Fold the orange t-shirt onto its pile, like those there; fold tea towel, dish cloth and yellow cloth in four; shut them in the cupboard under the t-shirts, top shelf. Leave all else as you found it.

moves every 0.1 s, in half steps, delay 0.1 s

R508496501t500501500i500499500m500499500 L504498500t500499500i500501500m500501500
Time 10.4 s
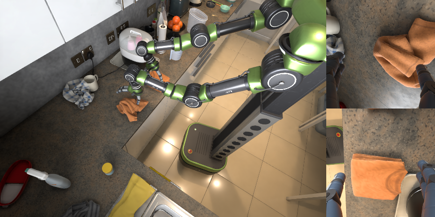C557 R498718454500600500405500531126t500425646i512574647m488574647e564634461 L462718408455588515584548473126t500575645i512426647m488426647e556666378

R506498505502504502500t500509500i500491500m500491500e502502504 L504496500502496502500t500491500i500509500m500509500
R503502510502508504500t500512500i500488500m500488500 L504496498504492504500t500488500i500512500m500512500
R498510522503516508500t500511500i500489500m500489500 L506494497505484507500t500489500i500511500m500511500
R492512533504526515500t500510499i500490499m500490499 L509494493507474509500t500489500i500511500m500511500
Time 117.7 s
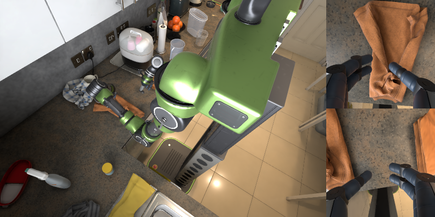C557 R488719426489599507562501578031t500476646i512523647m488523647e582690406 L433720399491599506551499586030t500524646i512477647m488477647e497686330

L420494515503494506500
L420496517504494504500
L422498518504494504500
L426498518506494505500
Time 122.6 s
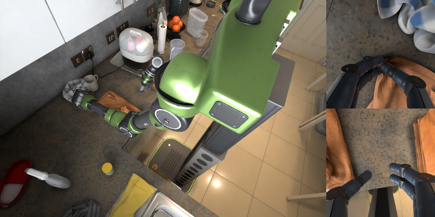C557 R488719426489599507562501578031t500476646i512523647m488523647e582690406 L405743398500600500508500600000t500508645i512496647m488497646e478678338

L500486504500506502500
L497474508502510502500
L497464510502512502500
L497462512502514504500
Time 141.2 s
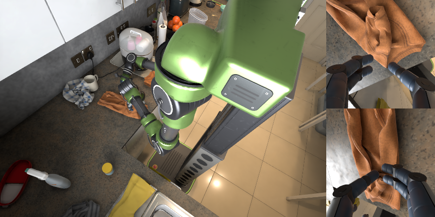C557 R451729422485592465535538585005t500488645i512511646m488511646e544666423 L475726393482598501594517530026t500522646i512479647m488479646e518674317

R472502497487500507500 L536518516498540496500
R474502497487500505500 L538518516500538496500
R478500498489500505500 L533516512500530496500
R484500496494500503500 L525512509500522496500
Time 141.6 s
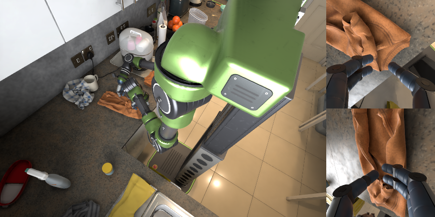C557 R445729421482588457534547582005t500488645i512511646m488511646e537663426 L481729397484599504599515506026t500522646i512479647m488479646e517674319

R492504495496500502500 L516510504498514496500
R497510492 L510512501498508496500
R497518488 L506518499497504494500
R496526485 L504524496497504490500
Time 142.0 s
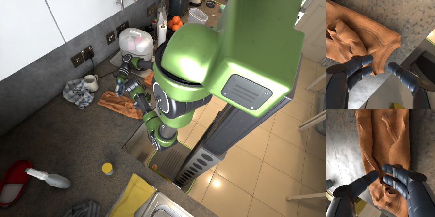C557 R443730420481587454533550580005t500488645i512511646m488511646e534661427 L484731398487599505599513495027t500522646i512479647m488479646e516674320

R494532483 L504528496495504489500
R494534483 L504530496495504489500
R496534483 L504532496495504489500
R496532483 L506530497497504490500
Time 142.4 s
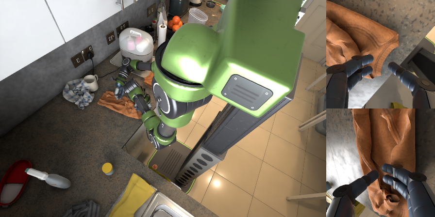C557 R442736418481587454533550580005t500488645i512511646m488511646e530658428 L485736398493600503600507493027t500522646i512479647m488479646e514673323

R496522485 L506526497497504492500
R497514488 L504518498497502494500
R501508492 L502514498
R502508496 L502512498
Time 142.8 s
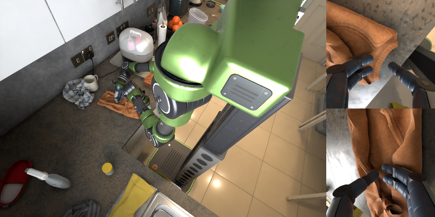C557 R441741415481587454533550580005t500488645i512511646m488511646e526655428 L486741397499600501600501490026t500522646i512479647m488479646e513673325

L502510498
hold
hold
R504500498
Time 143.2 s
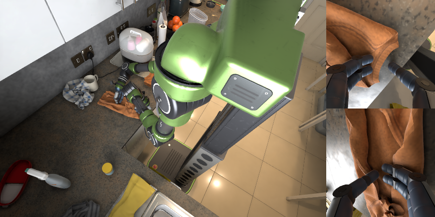C557 R441742415481587454533550580005t500488645i512511646m488511646e524654429 L486743397500600500600500491026t500522646i512479647m488479646e512673326

hold
Lt500495500i500504500m500504500
Li500505500
L498500500t500494500i500505500m500505500
Rm500500501 Lt500494500i500505500m500505500
L496500500t500494500i500505500m500505500
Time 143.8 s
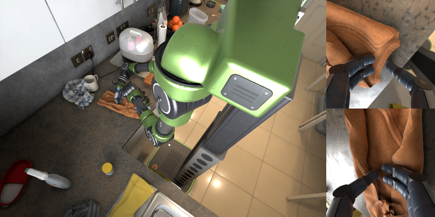C557 R441742415481587454533550580005t500488645i512511646m488511646e524654429 L486743397500600500600500491018t500518646i512483647m488482646e512673326

Rm500501501 L496500500t500494500i500505500m500505500
Ri500501501 L496500500t500494500i500505500m500505500
L496502500t500494500i500505500m500505500
L496504500t500494500i500505500m500505500
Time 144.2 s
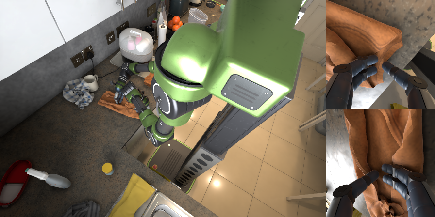C557 R441742415481587454533550580005t500488645i512510646m488510647e524654429 L485743397500600500600500491005t500510646i512488647m488488646e512673326

L498506500t500494500i500505500m500505500
L498506498t500494499i500505500m500505500
Rm500502500 Li500505500m500504500
L500504498i500501500m500505500
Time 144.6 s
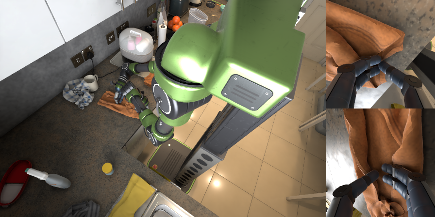C557 R441742415481587454533550580005t500488645i512510647m488510647e524654429 L484743398500600500600500490000t500505646i512492647m488493647e512673327

Ri500502500 L500504498500500500500m500505500
Lt500498499i500501499m500503499
Lt500488494i500510496m500508496
Rm500502501 Lt500478486i500518491m500516491
Lt500471480i500524487m500522487
L502504498t500473482
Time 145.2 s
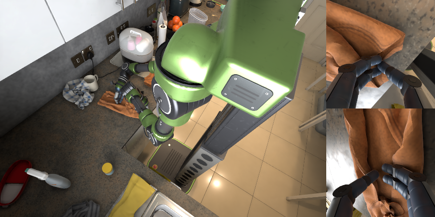C557 R441742415481587454533550580005t500488645i512511646m488511646e524654429 L484743398500600501600500490000t500502645i512494646m488497646e512673327

Lm500519489
hold
L502500498
L502496498502500504500
L500490500503498506500
L500480500505496511500
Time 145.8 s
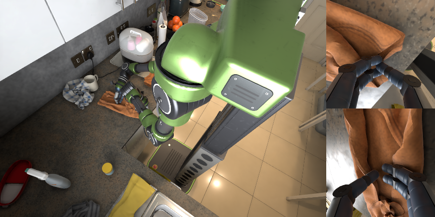C557 R441742415481587454533550580006t500488645i512511646m488511647e524654429 L484743397499600501600501490000t500500644i512494646m488499645e512673326

L500474502505496513500
L500470500504496515500i500523488
L500470502504496515500
Ri500501501 L500470500506496515500
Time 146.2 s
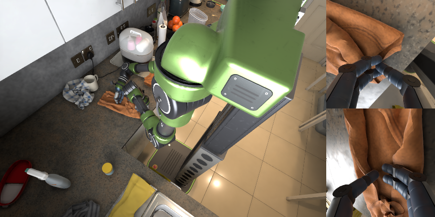C557 R441742415481587454533550580006t500488645i512511646m488511647e524654429 L483739398492600503599508493000t500499643i512494646m488499645e514673323

L500474500507496513500
L500478500505496511500t500477484
L500486500
hold
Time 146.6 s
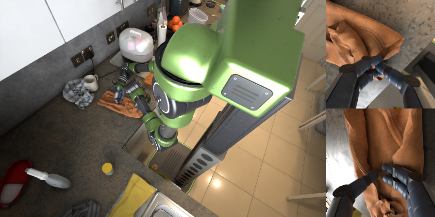C557 R441742415481587454533550580006t500488645i512511647m488511647e524654429 L483735398484598507599516496000t500499643i512494647m488499645e516674320

hold
hold
hold
L500492500502500504500
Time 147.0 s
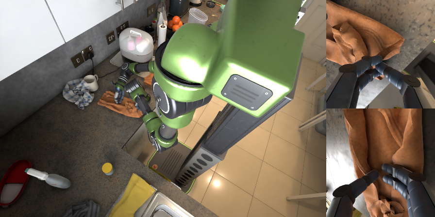C557 R441742415481587454533550580006t500488645i512511647m488511647e524654429 L482734398483598507598517496000t500499643i512494647m488499645e516674319

L496486502503500506500
L491476505505498509500
L487468507505498511500
L483462506505498513500
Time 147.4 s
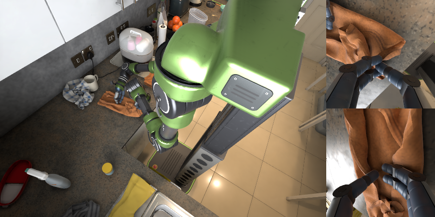C557 R441742415481587454533550580006t500488645i512511647m488511647e524654429 L481731399479597509598521497000t500499643i512494647m488499645e517674319

L483462506506498515500
Ri500502500 L483462506506498515500
R502498498 L483462506506498515500
L481464506506498515500i500518489
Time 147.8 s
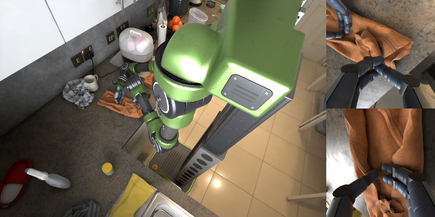C557 R441742415481587454533550580006t500488645i512511647m488511647e524654429 L478724400471595512596530499000t500497642i512498645m488500644e517674318

L479466508507498513500
L477468510505498513500
L475468511505498513500t500497498i500505498m500504498
L475470511504500515500
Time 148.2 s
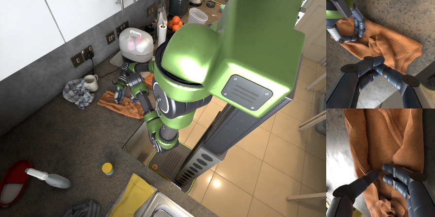C557 R441742415481587454533550580006t500488645i512511646m488511647e524654429 L473718402463592515593537501000t500497642i512498645m488500644e517674318

Ri500501501 L473470511506500515500t500494496i500507496m500506497
L473472511507500513500i500508496m500508497
L471472511505500513500t500496497i500506497m500505498
L471474511503500512500t500499499i500503499m500502499
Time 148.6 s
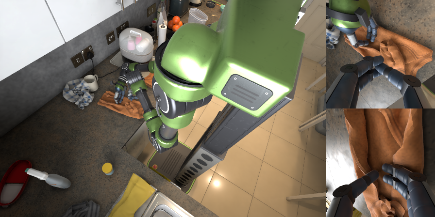C557 R441742415481587454533550580006t500488645i512511647m488511647e524654429 L468713404456588518590544503000t500499642i512497645m488499645e517674319

L468478513503500510500t500504501i500499500m500498500
L466480512503502508500t500504501i500498500m500497501
Ri500501500 L464484512503502506500i500498500
L464486514501502506500t500503501
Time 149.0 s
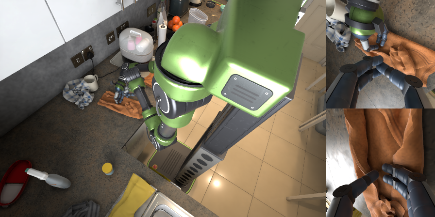C557 R441742415481587454533550580006t500488645i512511647m488511647e524654429 L462709407451585520587550503000t500501643i512496646m488498645e515674321

L464488514499502506500t500503501m500497501
L462488514t500504501
L464488514500502504500
L471490511i500498501m500496501
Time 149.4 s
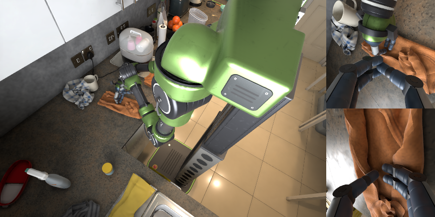C557 R441742415481587454533550580006t500488645i512511647m488511647e524654429 L455707409449583520585552502000t500502642i512496645m488498645e513673325

L479492508500502502500t500504501
L488496503500502502500
L496498502
Lt500504501m500495502
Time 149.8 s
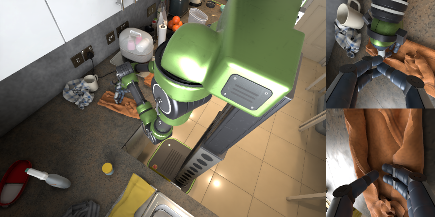C557 R441742415481587454533550580006t500488645i512511647m488511647e524654429 L451706411448583521585553501000t500503642i512495646m488498645e510672328

Ri500500501 Lt500504501
Lt500504501
L504498498t500503501
Ri500501500 L511504495500500498500t500505502i500496501m500495501
L521512490498500496500t500512502i500489501m500489501
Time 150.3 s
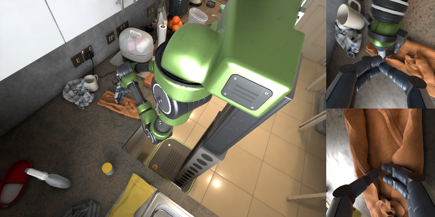C557 R441742415481587454533550580005t500488645i512511647m488511647e524654429 L451706411448583521585553501000t500506643i512494646m488493646e510672328

L536522486497498490500t500516502i500485501m500486501
Ri500501500 L548530481495498487500i500488500m500489500
L557534478496498485500
L559536478496498485500t500502500
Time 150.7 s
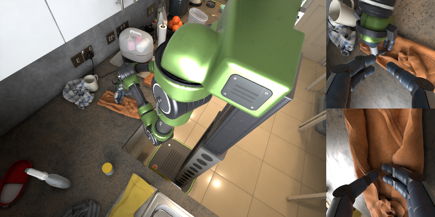C557 R441742415481587454533550580006t500488645i512511647m488511647e524654429 L456710409452585519587549501022t500521645i512482647m488481647e512673326

Rm500501500 L559538478494500483500i500499500
L557540480494500483500t500499500m500500499
L555544480492500481500i500501500m500501500
Ri500501500 L552546482492500479500
